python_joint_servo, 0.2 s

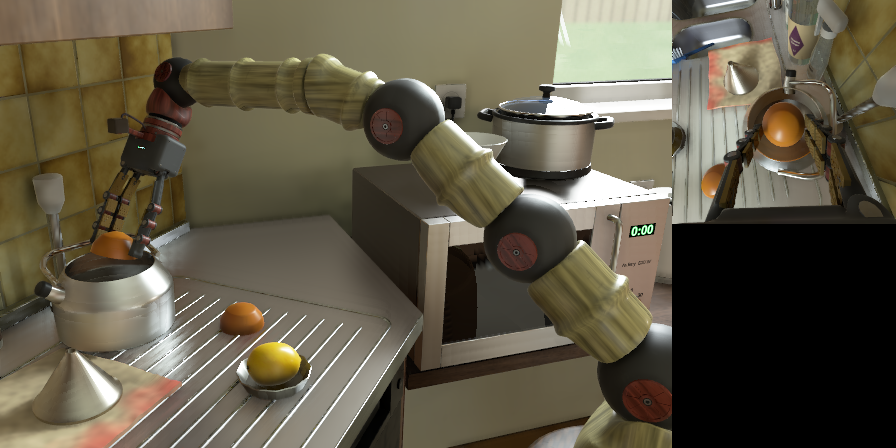R joints 2 48 -6 50 33 87 91, 812 120 141, 4 54 -84, 100 -9 -1, 67. Torso joints 42. Camera 53 769 505, 46 -82 -34, -87 -49 0
arm.servo_j([0.038, 0.844, -0.099, 0.864, 0.568, 1.513, 1.595])
arm.gripper.move(0.067)
torso.move(0.042)

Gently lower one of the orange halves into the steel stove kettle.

arm.servo_j([0.008, 0.841, -0.090, 0.879, 0.517, 1.480, 1.613])
arm.gripper.move(0.066)
